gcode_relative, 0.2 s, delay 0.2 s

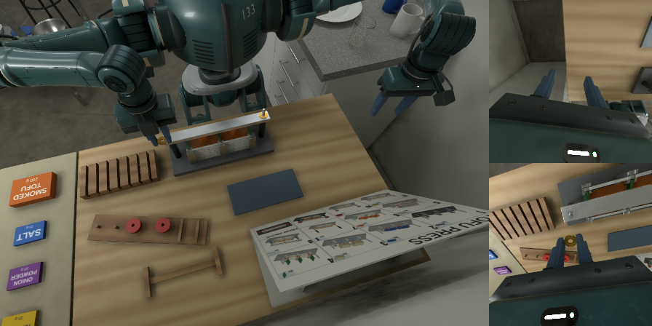R 331 -222 176, 2 -1 -100, 0 100 -1, 22. L 409 351 182, 1 1 -100, -26 -97 -1, 54. Base. Camera 692 -110 669, -44 12 -89, 28 96 -1

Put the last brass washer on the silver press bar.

T1 G91 G1 X-6.3 Y0.9 Z-2.0 A-0.1 B0.1 C0.0 S0.4
